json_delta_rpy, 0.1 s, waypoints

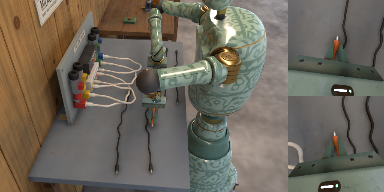R 321 -239 27, -1 -43 -90, -100 2 0, 15. L 335 189 24, 2 42 -91, 100 -4 0, 15. Base. Camera 338 1166 983, 3 -77 -64, -100 -5 1

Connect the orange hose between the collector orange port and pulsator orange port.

{"right": {"position": {"x": 19.5, "y": 5.5, "z": 43.9}, "rotation": {"roll": 0.0, "pitch": 0.0, "yaw": 6.6}, "grip": 0.00}, "left": {"position": {"x": 15.8, "y": 0.8, "z": 43.5}, "rotation": {"roll": -0.1, "pitch": 0.0, "yaw": -6.2}, "grip": 0.00}, "base": {"forward": 0.2, "left": 0.0, "turn_left": 0.0}}
